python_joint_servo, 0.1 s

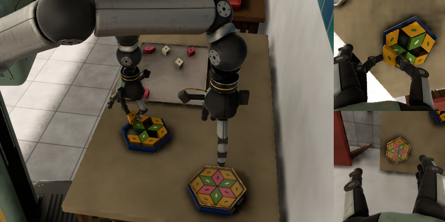R joints 128 29 -141 72 -73 40 34, 630 -343 1092, 0 0 -100, 0 100 0, 126, tips 0 -75 145, 23 74 147, 0 74 147, -23 74 147. L joints 98 7 -111 109 -69 2 -30, 403 -11 877, -1 1 -100, 76 -65 -2, 27, tips 0 24 145, 23 -85 141, 0 -22 147, -23 -85 141. Torso joints 738. Base. Camera 489 -1002 1741, 2 76 -65, 100 -3 0
right.servo_j([2.242, 0.500, -2.455, 1.252, -1.269, 0.704, 0.598])
right.gripper.move(0.126)
right.move_thumb(0.000, -0.075, 0.145)
right.move_index(0.023, 0.074, 0.147)
right.move_middle(0.000, 0.074, 0.147)
right.move_ring(-0.023, 0.074, 0.147)
left.servo_j([1.712, 0.127, -1.936, 1.908, -1.207, 0.031, -0.517])
left.gripper.move(0.027)
left.move_thumb(0.000, 0.024, 0.145)
left.move_index(0.023, -0.085, 0.141)
left.move_middle(0.000, -0.022, 0.147)
left.move_ring(-0.023, -0.085, 0.141)
torso.move(0.738)
base.move(0.000, 0.000, 0.000)

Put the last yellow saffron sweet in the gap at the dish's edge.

right.servo_j([2.241, 0.499, -2.454, 1.252, -1.269, 0.704, 0.599])
left.servo_j([1.696, 0.078, -1.925, 1.896, -1.209, 0.022, -0.491])
left.gripper.move(0.012)
left.move_thumb(0.000, 0.018, 0.143)
left.move_middle(0.000, -0.012, 0.144)
